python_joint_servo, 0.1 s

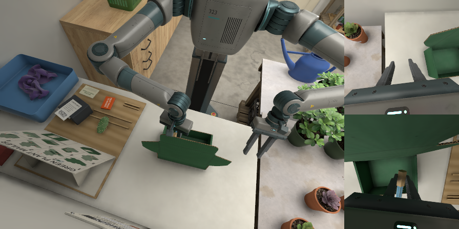R joints 80 30 -92 105 78 -84 90, 584 -103 124, 4 2 -100, -25 -97 -3, 28. L joints 90 54 -104 126 57 -68 81, 589 244 170, 42 -8 -90, 0 -100 9, 50. Torso joints 808. Base. Camera 923 -77 875, -52 -7 -85, -22 97 5
right.servo_j([1.398, 0.521, -1.599, 1.825, 1.358, -1.469, 1.568])
right.gripper.move(0.028)
left.servo_j([1.568, 0.947, -1.807, 2.202, 1.003, -1.193, 1.405])
left.gripper.move(0.050)
torso.move(0.808)
base.move(0.000, 0.000, 0.000)

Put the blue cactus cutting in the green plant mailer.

right.servo_j([1.415, 0.350, -1.615, 1.673, 1.393, -1.469, 1.460])
right.gripper.move(0.024)
left.servo_j([1.569, 0.948, -1.806, 2.203, 1.005, -1.192, 1.404])
torso.move(0.807)
